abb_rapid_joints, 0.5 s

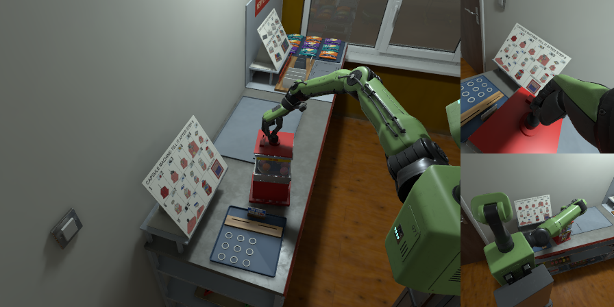R joints -51 101 54 46 103, 403 -637 341, 0 16 -99, 100 7 1, 0, tips 18 48 118, 25 55 127, 6 50 124, -10 44 53. Torso joints 912. Base. Camera 446 434 1210, 9 -73 -67, -99 -10 -2
MoveAbsJ [-50.5,100.6,54.0,46.2,103.0], vmax, fine, tool0;
g_MoveTo 0.0;
Set_thumb [17.5,48.2,118.4];
Set_index [24.9,54.6,126.9];
Set_middle [6.1,50.3,124.0];
Set_ring [-10.4,43.7,53.4];
Set_torso [911.9];
Set_base [0.0,0.0,0.0];

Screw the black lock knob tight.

MoveAbsJ [-49.5,101.3,52.0,50.2,106.0], vmax, fine, tool0;
g_MoveTo 15.7;
Set_thumb [14.6,27.2,122.8];
Set_index [25.4,63.4,127.6];
Set_middle [6.3,64.6,125.1];
Set_ring [-10.4,39.8,63.7];
Set_base [0.1,0.0,0.0];
